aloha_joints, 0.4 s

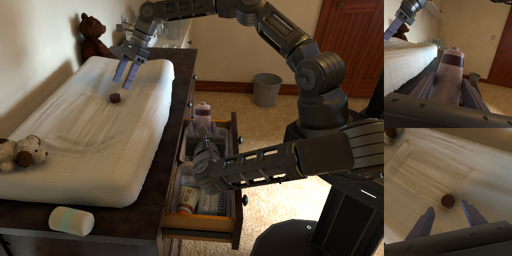R joints -83 -40 -118 62 -23 58 127, 427 -741 283, 55 -2 -84, -3 -100 0, 63. L joints -25 90 22 57 50 65 51, 332 -406 226, -60 -79 -10, -79 61 -7, 61. Torso joints 577. Camera 852 166 746, -53 -63 -56, -77 64 0
[-0.431, 1.566, 0.388, 0.994, 0.877, 1.126, 0.896, 0.55, -1.447, -0.703, -2.063, 1.086, -0.398, 1.005, 2.219, 0.57, 0.577]

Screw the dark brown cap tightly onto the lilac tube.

[-0.431, 1.566, 0.388, 0.994, 0.878, 1.127, 0.896, 0.53, -1.446, -0.704, -2.063, 1.086, -0.398, 1.005, 2.219, 0.57, 0.577]
